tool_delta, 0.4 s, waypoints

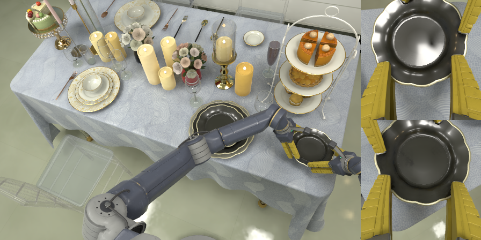R 445 1214 421, -30 83 47, 84 0 54, 103. L 358 1215 493, 52 83 -19, -35 0 -94, 103. Camera 1278, -12 87 47, 99 14 0

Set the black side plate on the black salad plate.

R587368544503500495499 L389559411502500496497
